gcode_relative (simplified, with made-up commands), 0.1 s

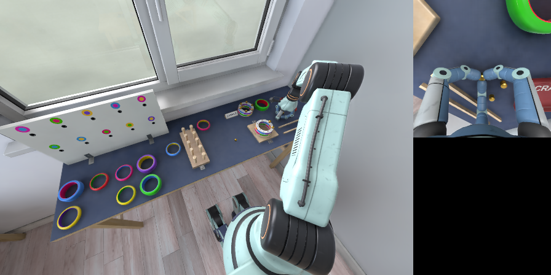R 403 -457 1, 0 2 -100, 35 -94 -2, 8, tips 0 -11 131, 10 5 132, -11 6 132. Base. Camera 43 182 640, 51 -22 -83, -39 -92 0

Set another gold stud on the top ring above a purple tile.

G91 G1 X0.0 Y0.0 Z6.9 A0.0 B0.0 C0.0 S0.0
